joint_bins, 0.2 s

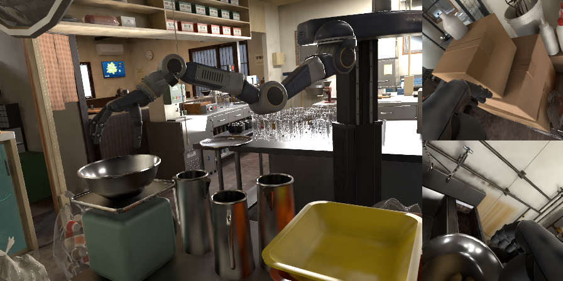R joints 73 75 11 34 -6 -55 -6, 270 -918 346, 8 -27 -96, 25 -93 28, 83, tips 15 -2 125, 21 96 126, 4 96 125, -13 96 122, -28 95 107. L joints -7 96 -59 79 50 -113 68, 487 -83 466, 0 0 -100, -100 0 0, 96, tips 15 12 123, 21 -106 124, 4 -106 125, -13 -107 122, -28 -104 102. Torso joints 679. Camera 1106 -821 482, -97 16 -19, 18 98 -9

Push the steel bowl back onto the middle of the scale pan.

123 113 128 181 129 91 126 220 128 128 128 128 128 128 128 128 128 128 128 128 128 128 128 128 128 128 128 128 128 128 255 128 128 128 128 128 128 128 128 128 128 128 128 128 128 128 128
